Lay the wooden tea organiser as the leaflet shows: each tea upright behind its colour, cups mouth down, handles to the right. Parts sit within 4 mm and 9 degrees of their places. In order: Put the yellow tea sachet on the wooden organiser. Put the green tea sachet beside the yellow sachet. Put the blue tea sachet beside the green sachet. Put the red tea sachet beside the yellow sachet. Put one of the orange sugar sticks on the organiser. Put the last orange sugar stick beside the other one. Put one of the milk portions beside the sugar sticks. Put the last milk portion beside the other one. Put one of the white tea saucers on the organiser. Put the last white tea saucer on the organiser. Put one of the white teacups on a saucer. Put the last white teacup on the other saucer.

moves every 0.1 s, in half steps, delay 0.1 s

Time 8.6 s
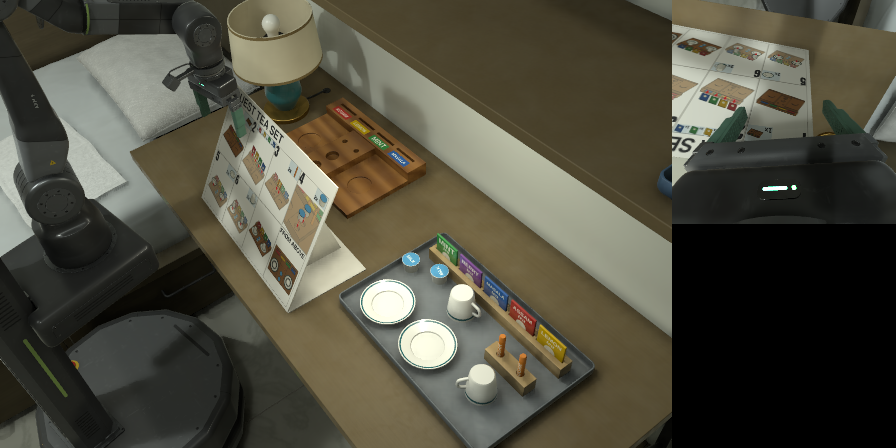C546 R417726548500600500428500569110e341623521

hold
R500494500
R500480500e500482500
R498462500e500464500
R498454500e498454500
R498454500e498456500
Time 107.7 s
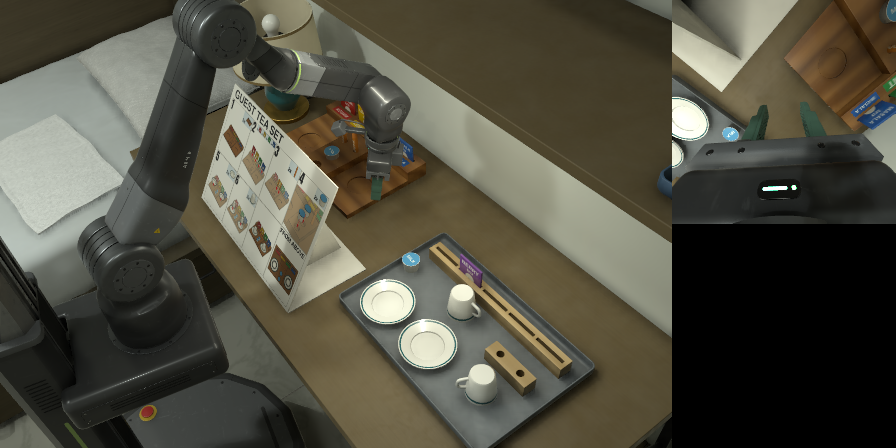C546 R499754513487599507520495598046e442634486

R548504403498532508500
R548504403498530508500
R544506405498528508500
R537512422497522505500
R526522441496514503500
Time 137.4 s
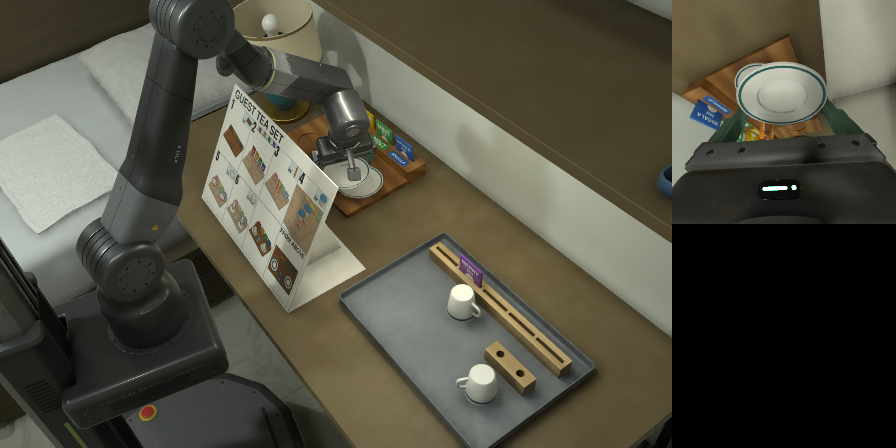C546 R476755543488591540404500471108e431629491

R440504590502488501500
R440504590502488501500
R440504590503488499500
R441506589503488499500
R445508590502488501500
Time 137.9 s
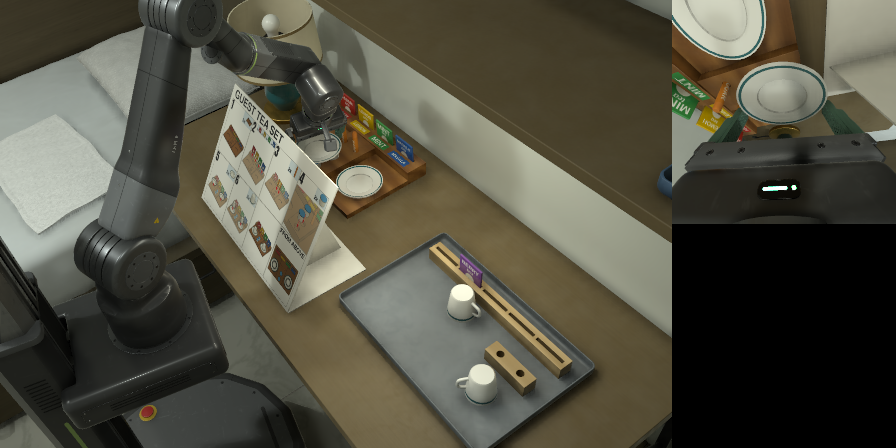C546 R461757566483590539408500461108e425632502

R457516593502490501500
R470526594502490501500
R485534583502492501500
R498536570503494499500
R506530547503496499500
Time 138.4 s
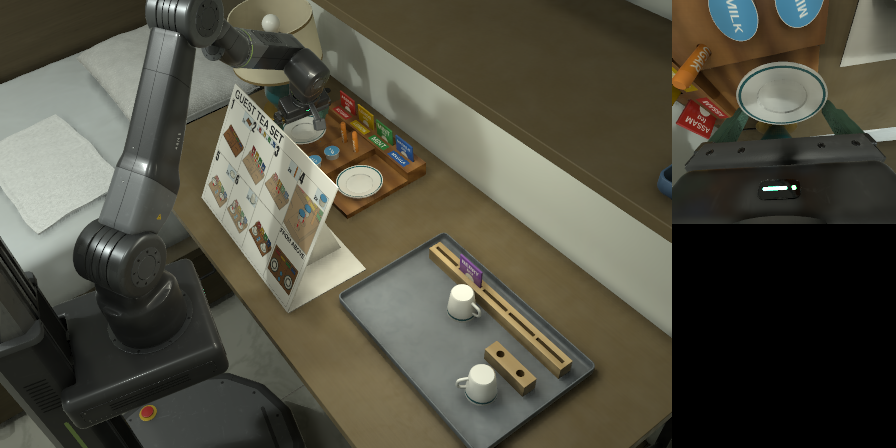C546 R453764590479590538412499453108e422642517

R507524529
R504520514
R502520505
R501512498
R499506497
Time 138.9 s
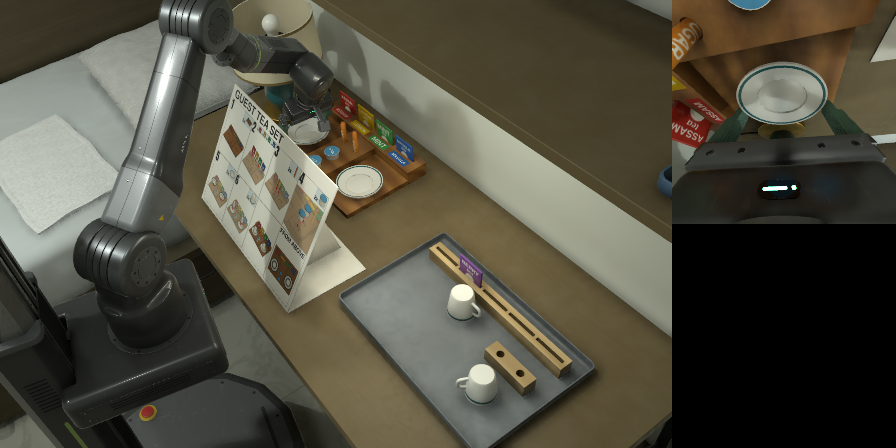C546 R454771597479590538412500452108e424651524

R499500497
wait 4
R500498496
R501496494
R500496496
hold
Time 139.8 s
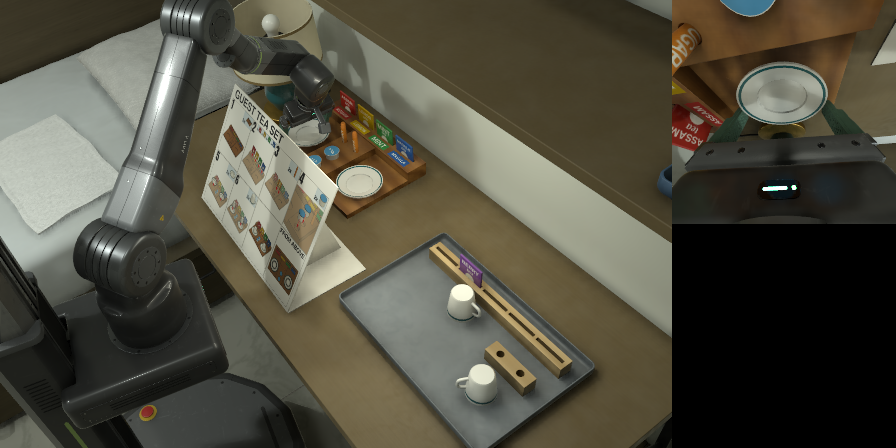C546 R454771596479590539412500452108e424651524

hold
R499500497
R499506497498500499500
R501508498
R501508498
R499508497
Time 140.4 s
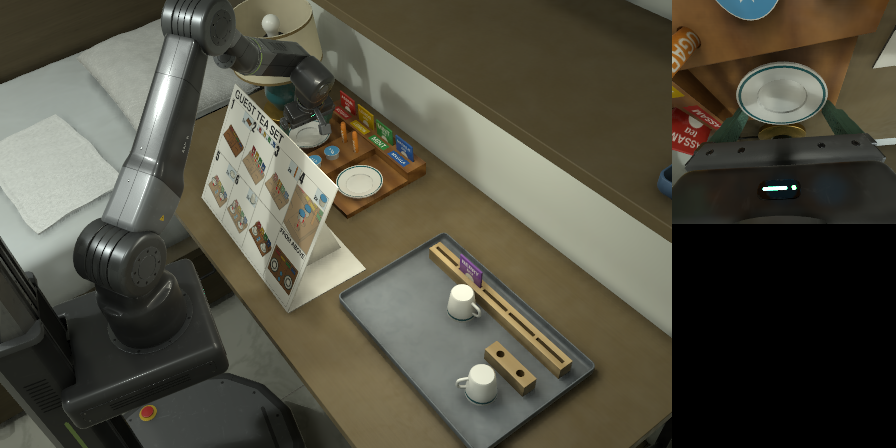C546 R454773596479590538412500452108e424652525

R499508497
R499508497500498500510
R499504497
R499500497500500500500
hold
hold
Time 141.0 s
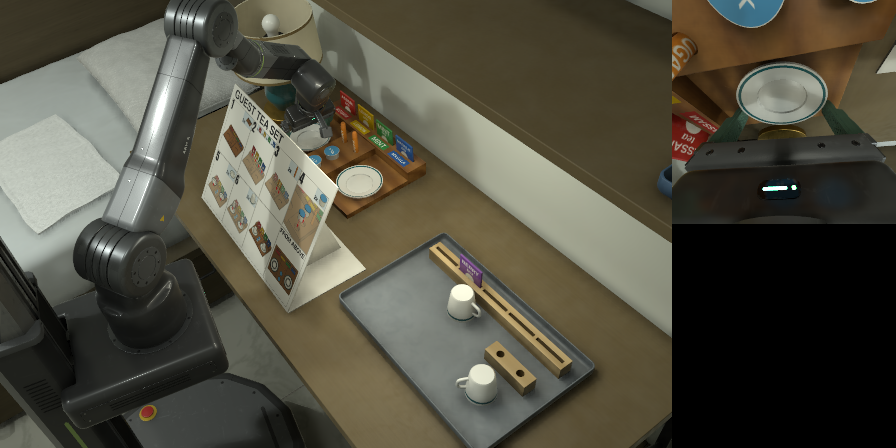C546 R454775596479590538413500451108e425653526

hold
hold
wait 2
R493478508
R488456516500502500460
R485432523499506502500
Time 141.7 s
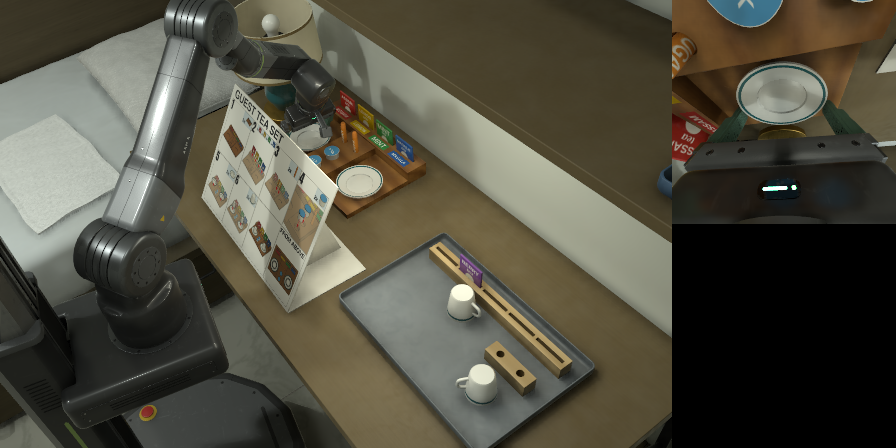C546 R454773598479590538413500451110e423651525

R487418520495512504500
R496416503492516507500
R510424478491520509500
R532446447491524509500
R547470421490526510500
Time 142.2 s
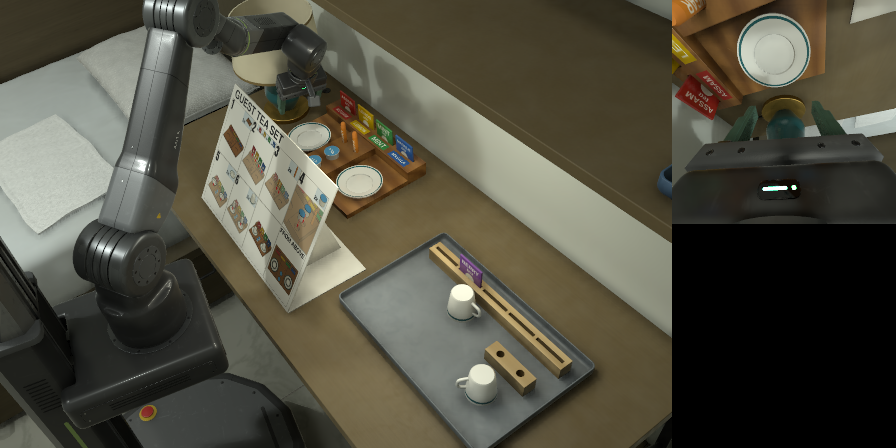C546 R453754599479591535408493462070e419643520

R553488406489528512500
R555496402487530511500
R555498402484534512500
R556498401484536512500
R556498401484536512500
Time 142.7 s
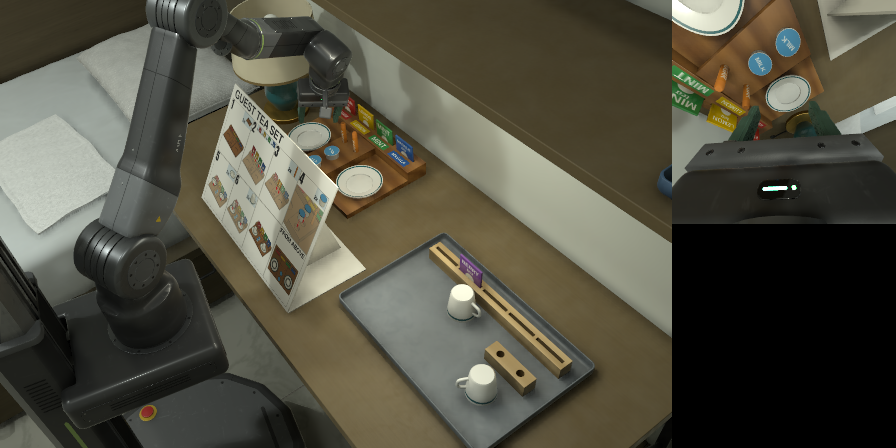C546 R467751575479593531402481491070e426637508

R556496401482536511500
R553498401482538511500
R555498402483540509500
R556498401482540508500
R556498401482540508500
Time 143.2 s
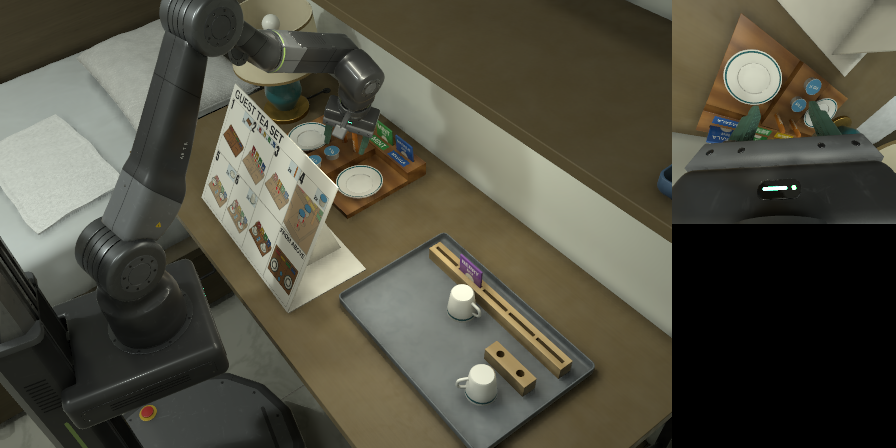C546 R484750546479595523410472533070e435634495

R555496402482540508500
R555496402482542508500
R555498402483542506500
R556498401483540506500
R555498402483540506500
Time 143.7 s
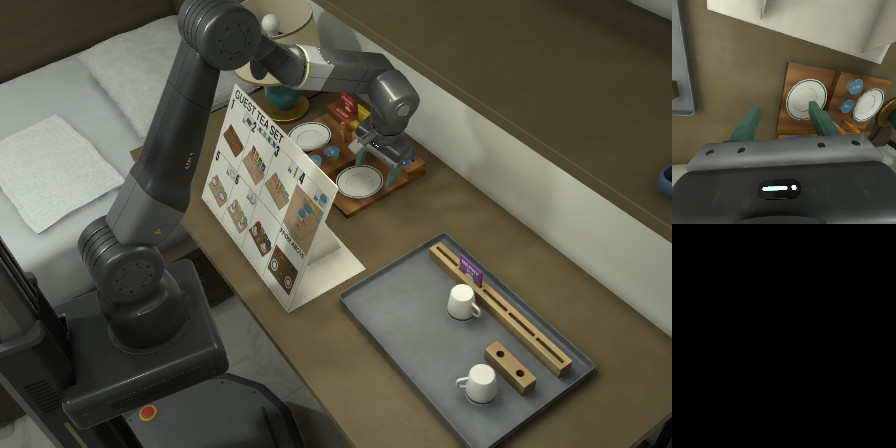C546 R499750520479597516432474569070e444635485

R555498402484540505500
R555498402484538505500
R555498402484538505500
R557498403485536503500
R555498402486534501500
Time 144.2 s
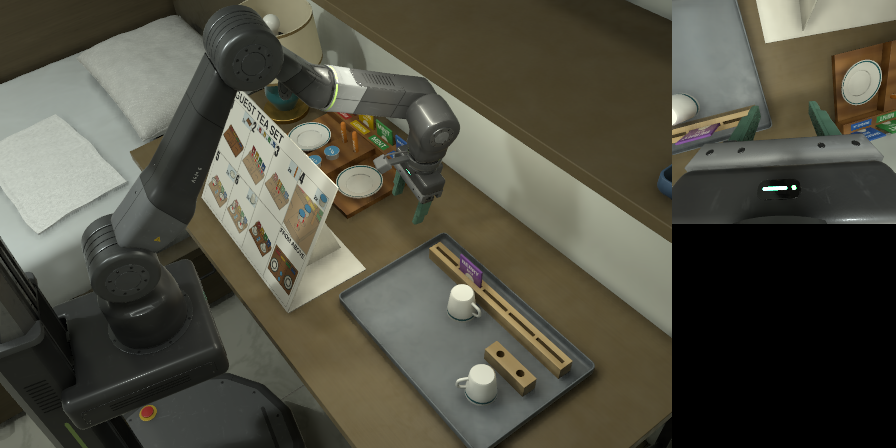C546 R513750496479597509460483590070e452638477

R554498404486534501500
R554496404486532501500
R554498404487530499500
R553498406488526500500
R544506417490522501500
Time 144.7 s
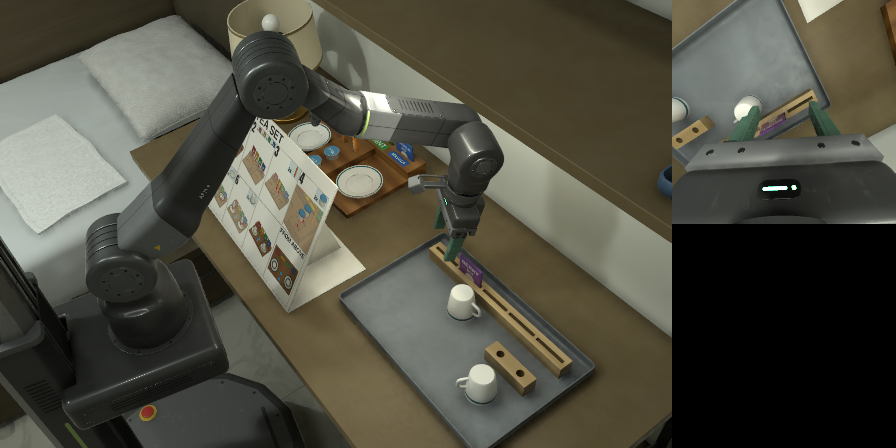C546 R529749470479598504490494599070e461644466

R534516432493516501500
R518532455497510498500
R505544475497504498500
R495540488498500499500
R495526497
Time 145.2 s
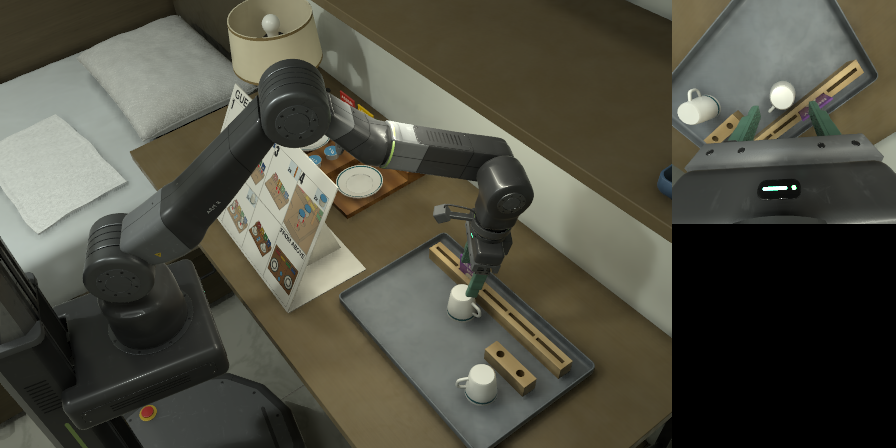C546 R537756454479598501504500600070e469651460

R495512502
R496506503
hold
hold
hold
